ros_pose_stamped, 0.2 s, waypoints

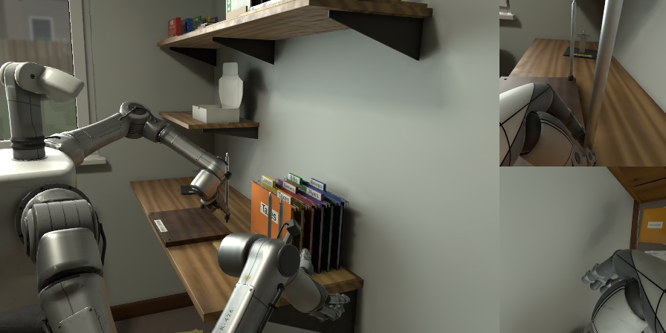R 539 -404 214, 85 49 -17, 23 -66 -71, 104, tips 9 -10 133, 25 112 135, 7 113 135, -11 113 131. L 723 326 109, 63 -1 -78, -2 -100 1, 0, tips 17 -40 134, 17 -62 135, 7 -48 68, -11 -47 60. Base. Camera -26 -978 619, 53 82 -22, 84 -54 2
right_pose: {position: {x: 0.5389, y: -0.4037, z: 0.2137}, orientation: {x: -0.758, y: 0.112, z: -0.505, w: 0.397}}
right_gripper: {position: 0.1037}
right_thumb: {thumb_x: 0.0088, thumb_y: -0.0100, thumb_z: 0.1331}
right_index: {index_x: 0.0249, index_y: 0.1123, index_z: 0.1349}
right_middle: {middle_x: 0.0065, middle_y: 0.1127, middle_z: 0.1353}
right_ring: {ring_x: -0.0114, ring_y: 0.1131, ring_z: 0.1313}
left_pose: {position: {x: 0.7229, y: 0.3262, z: 0.1089}, orientation: {x: 0.942, y: -0.006, z: 0.335, w: 0.005}}
left_gripper: {position: 0.0000}
left_thumb: {thumb_x: 0.0169, thumb_y: -0.0404, thumb_z: 0.1340}
left_index: {index_x: 0.0172, index_y: -0.0615, index_z: 0.1352}
left_middle: {middle_x: 0.0072, middle_y: -0.0484, middle_z: 0.0680}
left_ring: {ring_x: -0.0109, ring_y: -0.0468, ring_z: 0.0603}
base: {forward: 0.0000, left: 0.0000, turn_left: 0.000}

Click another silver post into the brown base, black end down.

right_pose: {position: {x: 0.5388, y: -0.4047, z: 0.2135}, orientation: {x: -0.758, y: 0.108, z: -0.506, w: 0.397}}
right_index: {index_x: 0.0249, index_y: 0.1122, index_z: 0.1349}
right_ring: {ring_x: -0.0114, ring_y: 0.1131, ring_z: 0.1314}
left_pose: {position: {x: 0.7249, y: 0.3320, z: 0.1101}, orientation: {x: 0.942, y: -0.006, z: 0.336, w: 0.004}}
left_thumb: {thumb_x: 0.0207, thumb_y: -0.0735, thumb_z: 0.1173}
left_index: {index_x: 0.0237, index_y: -0.0294, index_z: 0.1175}
left_middle: {middle_x: 0.0071, middle_y: -0.0478, middle_z: 0.0683}
left_ring: {ring_x: -0.0108, ring_y: -0.0461, ring_z: 0.0604}
